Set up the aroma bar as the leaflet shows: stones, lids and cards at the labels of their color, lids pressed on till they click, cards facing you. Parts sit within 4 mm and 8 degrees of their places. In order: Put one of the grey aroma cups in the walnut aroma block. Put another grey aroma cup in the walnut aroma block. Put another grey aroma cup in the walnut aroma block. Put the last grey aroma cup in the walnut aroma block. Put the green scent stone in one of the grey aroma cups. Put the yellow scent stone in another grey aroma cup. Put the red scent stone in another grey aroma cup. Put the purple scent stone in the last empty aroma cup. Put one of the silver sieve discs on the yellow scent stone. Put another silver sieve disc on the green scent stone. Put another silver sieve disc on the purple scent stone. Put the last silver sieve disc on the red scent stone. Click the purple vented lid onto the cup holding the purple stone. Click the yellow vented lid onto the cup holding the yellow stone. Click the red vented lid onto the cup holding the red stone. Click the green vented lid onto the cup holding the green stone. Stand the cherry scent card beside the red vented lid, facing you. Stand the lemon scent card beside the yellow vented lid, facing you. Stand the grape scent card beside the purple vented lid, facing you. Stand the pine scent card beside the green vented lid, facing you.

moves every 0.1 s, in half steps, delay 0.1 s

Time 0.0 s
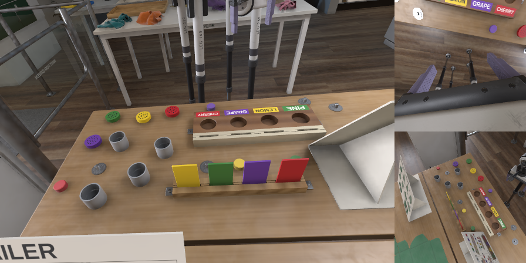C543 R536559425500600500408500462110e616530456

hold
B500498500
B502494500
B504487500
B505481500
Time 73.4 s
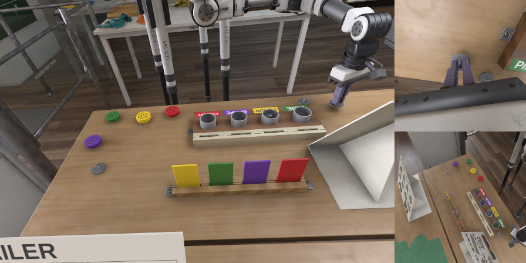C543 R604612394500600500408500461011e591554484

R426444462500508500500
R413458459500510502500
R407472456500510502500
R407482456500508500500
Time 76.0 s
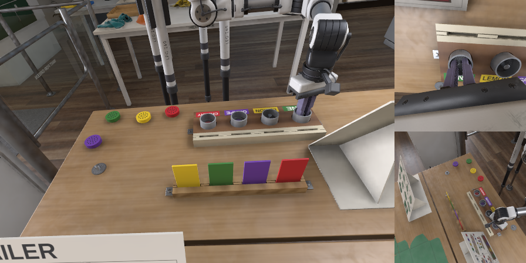C543 R570610377500600500404500473011e590552466

hold
hold
hold
hold
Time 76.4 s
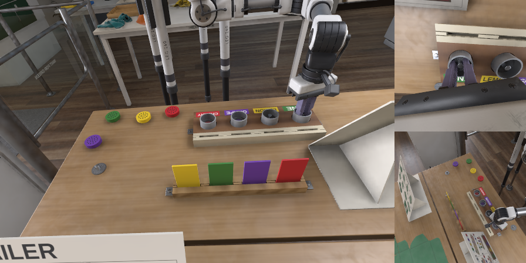C543 R570611377500600500404500473015e590552466

hold
R500490500
R500480500
R500470500
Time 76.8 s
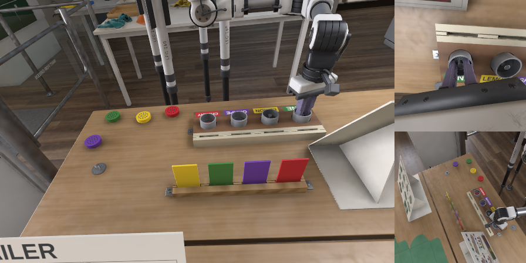C543 R570610377500600500404500473015e590552466

R500466502500500500519
R506466513
R515472530500502500500
R530484556500504500500
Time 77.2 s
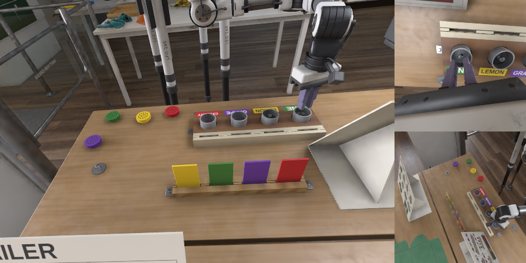C543 R570604378500600500404500473015e590548467

R540498576500506500500
R544510588500506500500
R544520586500506500500
R540530574
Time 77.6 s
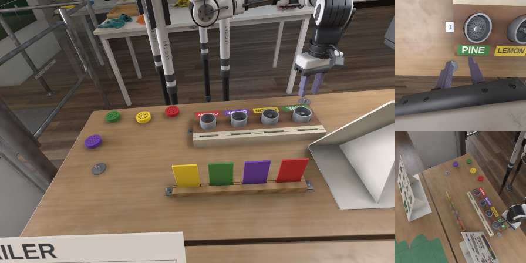C543 R579603395500600500403500477034e591548483

R531536558500504502500
R518538535
R509532517
R503518506
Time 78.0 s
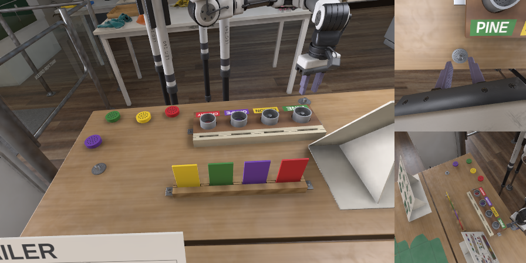C543 R585610406499600500402499479034e590552496

hold
R500502500
hold
hold
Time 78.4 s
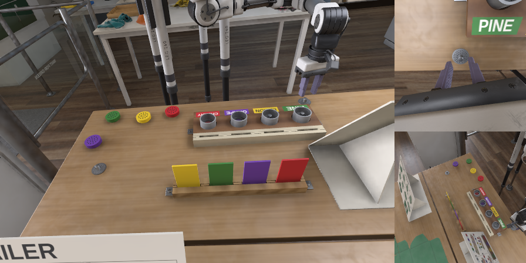C543 R585612406499600500402499479034e590553497

hold
R498512498
R498526498
R498532498
R500526500502500498466
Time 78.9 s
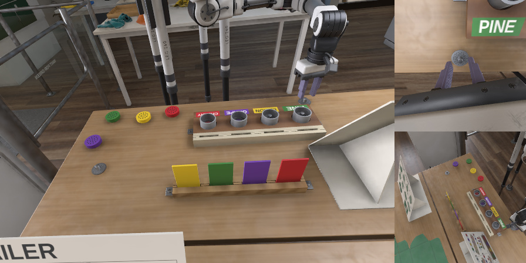C543 R585615406500600500402499479034e590555497

R500516500
R500506500500500500500
R500502500
hold
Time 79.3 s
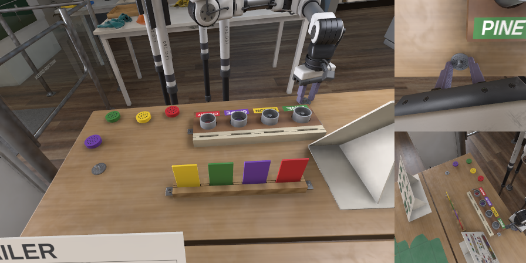C543 R585619406500600500402500479033e590556496

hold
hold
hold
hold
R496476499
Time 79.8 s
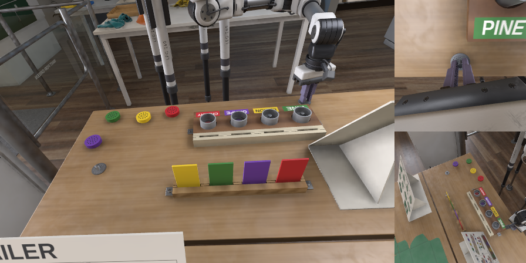C543 R585619406500600500402500479011e590556496

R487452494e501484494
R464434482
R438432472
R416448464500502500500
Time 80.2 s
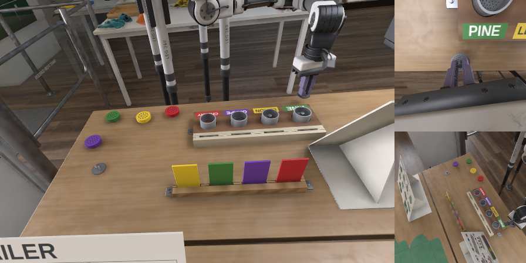C543 R579608403500600500402500479011e590553495

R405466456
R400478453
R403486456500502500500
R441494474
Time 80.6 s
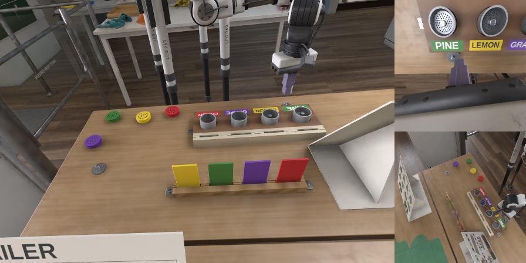C543 R559601394500600500402500480000e591547481

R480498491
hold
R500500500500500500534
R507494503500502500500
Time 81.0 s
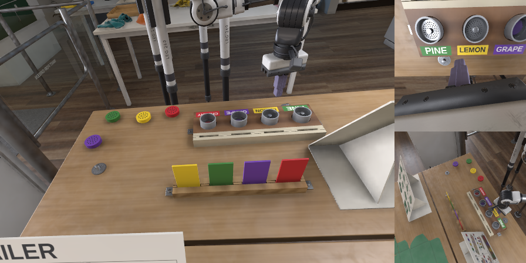C543 R554600392501600500402501481000e591546475

R516488509500506502500
R532500519500512502500
R548524528500518500500
R552544529500520500500
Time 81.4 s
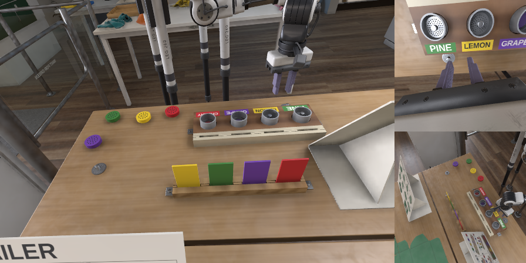C543 R558600395500600500401500487034e591546478

R545552526500516500500
R531546517500510500500
R516536507500506500500
R505522503
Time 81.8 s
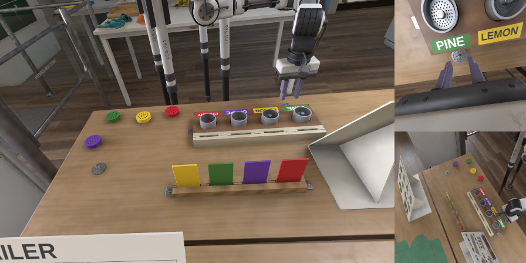C543 R567610399500600500400500497034e591552487

hold
hold
hold
R500514500
R500528498
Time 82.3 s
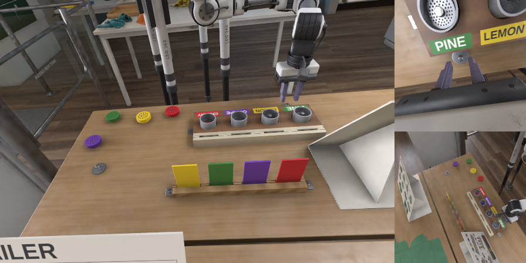C543 R567612400500600500400500498034e591554487

R500532498
R500526500500500500466
R500516500
hold
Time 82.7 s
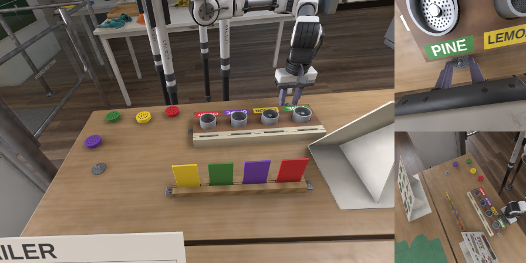C543 R567618399500600500400500498034e591556487

R500502500
hold
hold
hold
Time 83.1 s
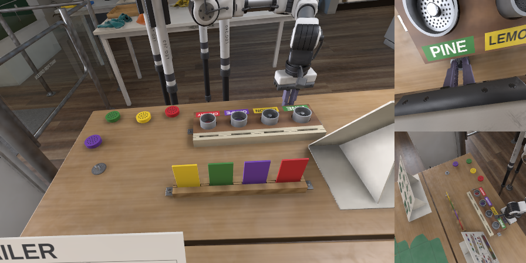C543 R567619399500600500400500498010e591557487

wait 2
R501488504
R501472508
R499456506
R496448501
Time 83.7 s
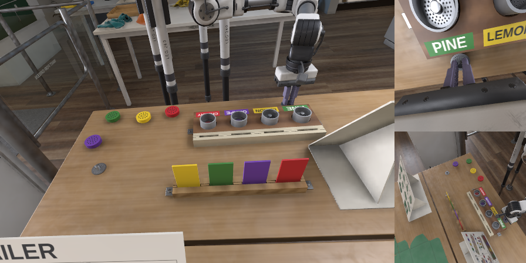C543 R567615400500600500400500498010e591555488

R480446491
R462448480500498500500
R435458467
R415470454500496500500
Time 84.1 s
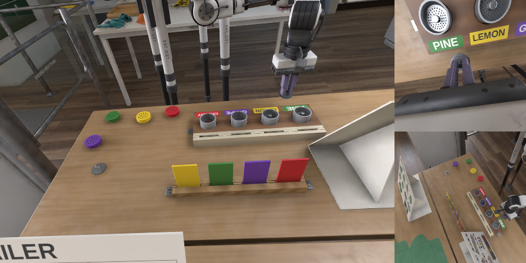C543 R563605399500600500400500497010e591549485

R404480450
R401486449500496500500e489492404
R399490449500496500500
R402494450500496500500
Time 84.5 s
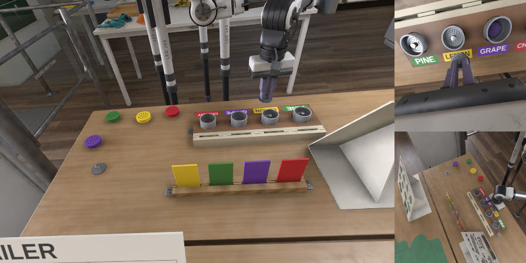C543 R541599387500600500400500494010e590545466

R413500455
R426510462498498500500
R453520476
R477526488500498502500
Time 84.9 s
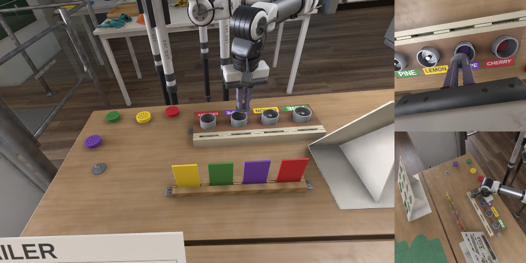C543 R523600378501600500400501492010e584544447

R493518495
hold
hold
hold
R500502500
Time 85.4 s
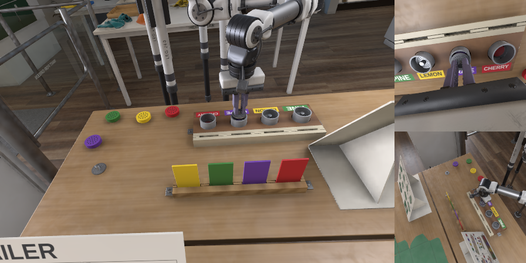C543 R521603377500600500400500492010e583546444

R500506500
R500510500
R500512502
R500512502
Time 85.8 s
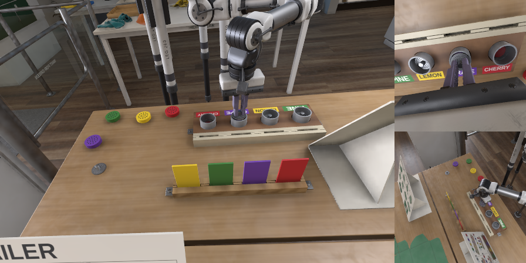C543 R521605377500600500400500492010e583546444

R500510500
R500510500
R500510500
R500512500
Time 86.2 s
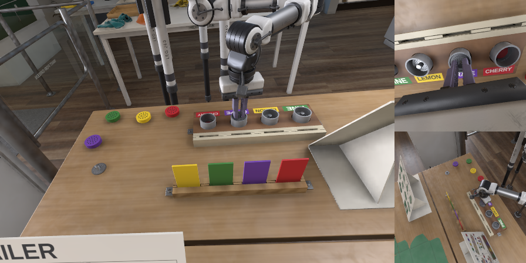C543 R521607377500600500400500492010e583547444

R500512500
R500512500
R500510500
R500508500500500500510
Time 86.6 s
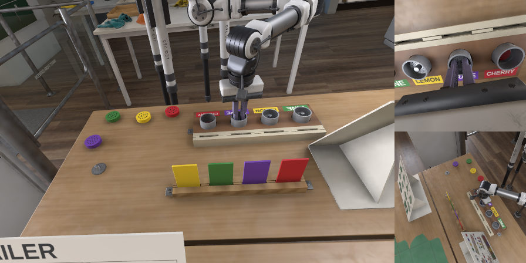C543 R521610378500600500400500492010e583549444

R500506500500500500504
hold
hold
hold
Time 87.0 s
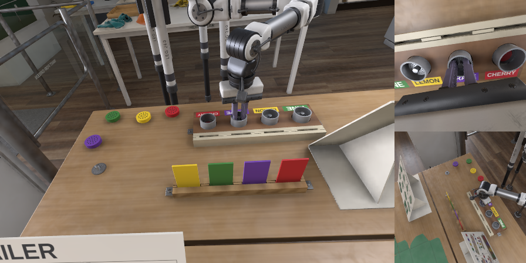C543 R521611378500600500400500492014e583549444

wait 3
R500490500
R500480500
R500470500
R498466498
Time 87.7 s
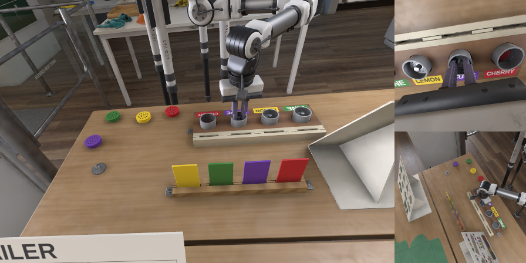C543 R521609378500600500400500492014e583548444

R481466493500500498500
R457470485500500498519
R427480478
R408492472
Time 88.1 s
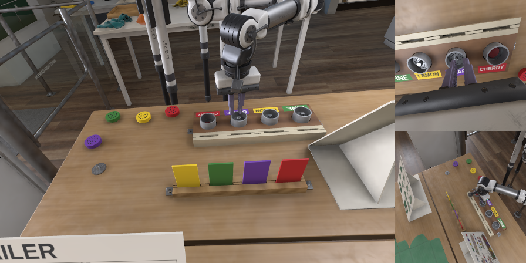C543 R517602376501600500400501492014e581544440

R397500468
R395506468500498502500
R395508468
R397508468
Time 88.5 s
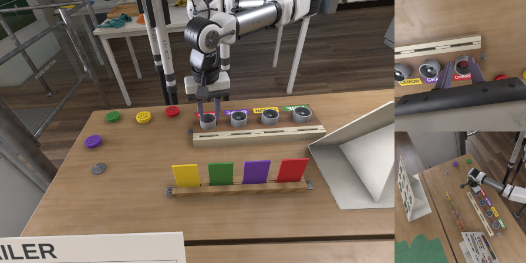C543 R496601370500600500400501491033e569543423

R397506468
R397506468498498500500
R395508468
R395508468e411514445
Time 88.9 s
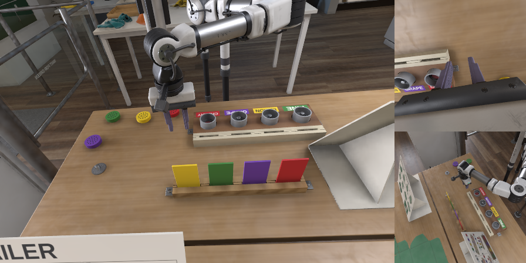C543 R473603363500600500400500490033e553543407

R397508468
R397508468
R397506468
R395506468
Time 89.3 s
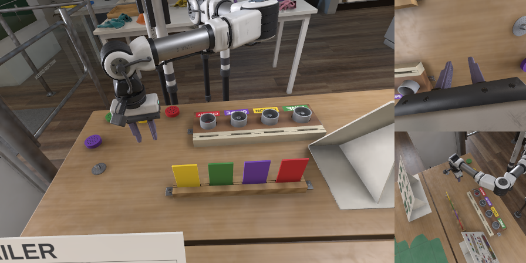C543 R451604356500600500401500490033e532545396

R397510468500498500500
R399512467
R405516470
R418522474
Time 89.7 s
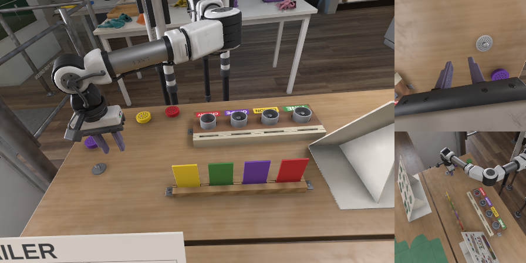C543 R428606349501600501401501489033e509547391

R446528481
R472528489
R491518494
hold
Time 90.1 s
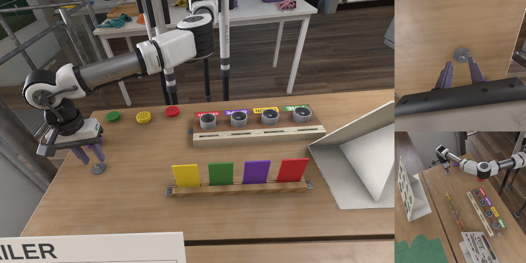C543 R416612345501600501401501489033e494550391

hold
hold
hold
R500512500
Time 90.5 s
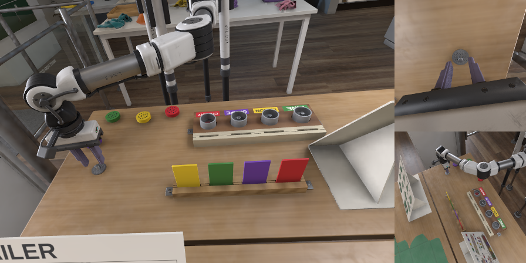C543 R415612345500600500401500489033e494551391

R500526502
R500530502
R500526500500500500466
R500516500
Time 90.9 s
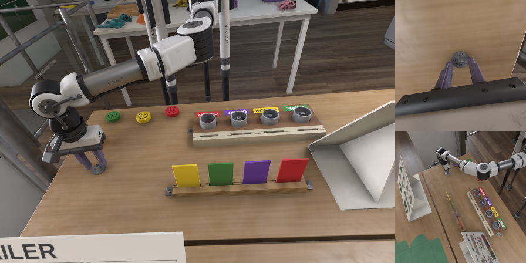C543 R415617345500600500401500489033e494553391

R500506500
hold
hold
hold
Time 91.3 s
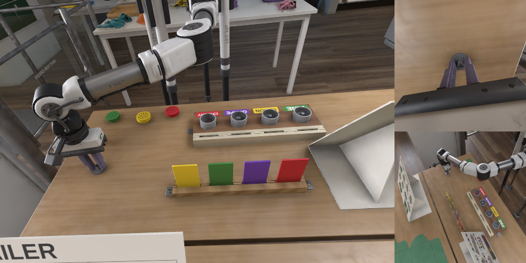C543 R415619345500600500401500489013e494554391

hold
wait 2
R515484505
R535468514
R566460527
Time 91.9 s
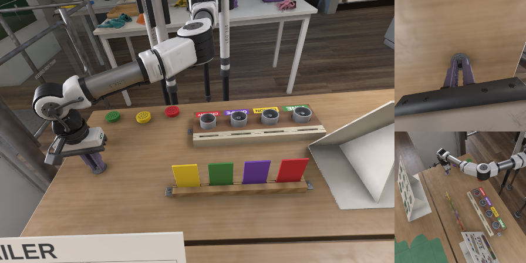C543 R416618346500600500401501489010e495553390

R590464537500498500500
R603470541
R605476542
R605478542
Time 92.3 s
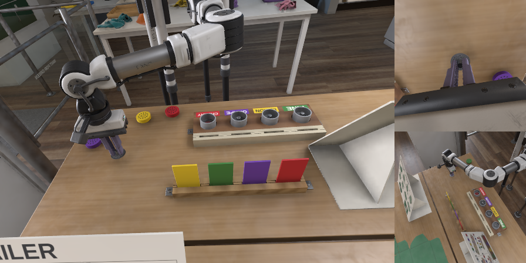C543 R434610352500600499401500488010e516548392

R605478544
R605478544
R605478544
R605480544
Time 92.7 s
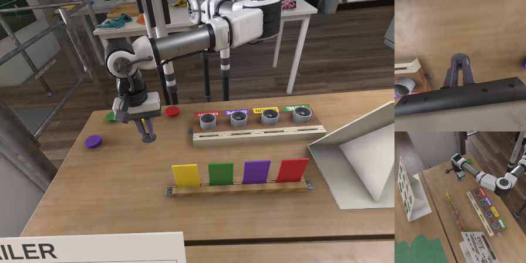C543 R456605362500600499401500488010e539544399

R607480542
R607480542502498500500e590498569
R603484543
R595492540
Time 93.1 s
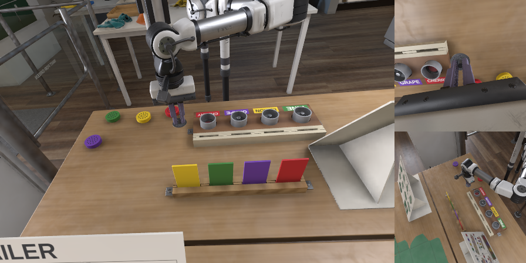C543 R479601371500600500401500487010e560542413

R581500532
R554514521
R528524511
R509518505
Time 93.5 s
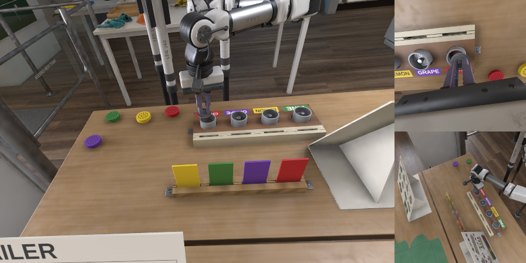C543 R496601377500600500401500487010e573543427

hold
R500500500
hold
hold
R502504498
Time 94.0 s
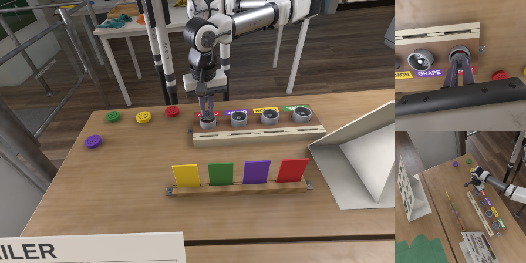C543 R497603378500600500401500487010e573544427

R503506495
R502508498
R500510500
R500510500
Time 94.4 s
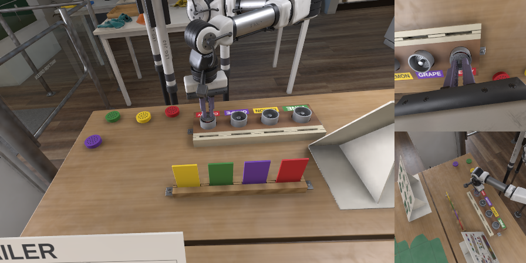C543 R497604378500600500401500487010e573544427

R500510500
R500510500
R500510500
R500510500
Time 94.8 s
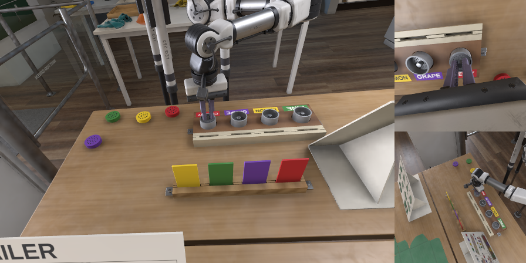C543 R497606378500600500401500487010e574546427

R500512500
R500512500
R500510500
R500508500
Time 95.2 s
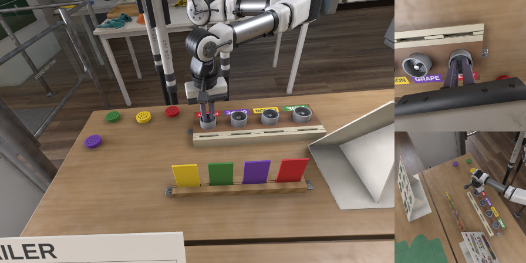C543 R497609378500600500401500487010e574547427

R500510500500500500510
R500508500500500500504
hold
hold
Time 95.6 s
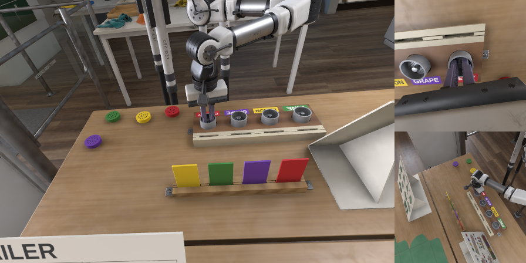C543 R497611378500600500401500487010e574548427

hold
hold
hold
hold
R500492500
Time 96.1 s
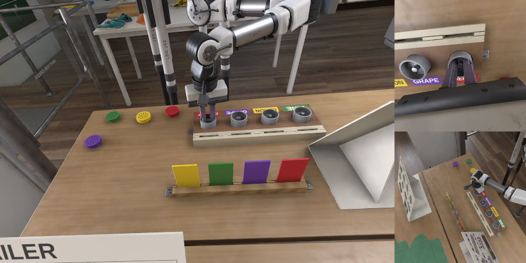C543 R497611378500600500401500487014e574548427

R500482500
R500470500
R496464501
R480466500
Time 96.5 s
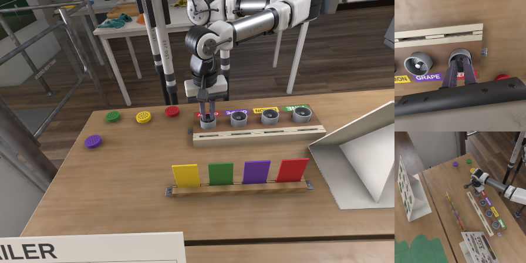C543 R497606378500600500401500487014e574546427

R457470498500500500540
R430480494500500500540
R407492492500500500540
R395502492500500500540
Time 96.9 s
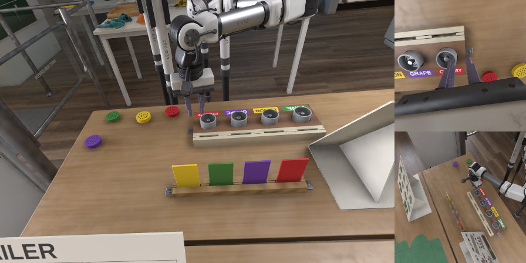C543 R486601377500600500401500487031e568542421

R393506493500500500536
R395506492
R395506492
R393508495
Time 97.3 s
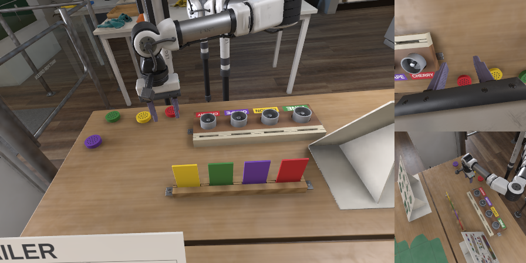C543 R463602375500600500401500487054e551541407

R393508495
R395508492
R395508492498498500500
R395508494
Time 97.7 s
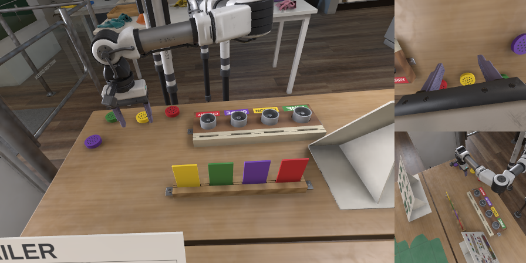C543 R440604374500600500401500487074e531542396

R395508494
R395510492
R397512492
R406518495
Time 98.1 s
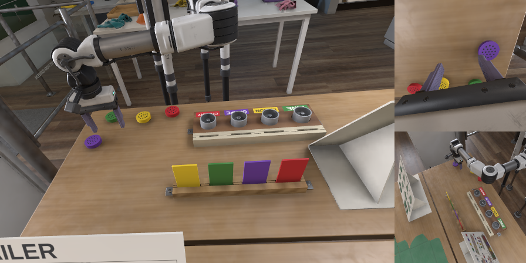C543 R418606373501600500401501486074e509543391

R420522494
R446526495
R473526497
R490518500
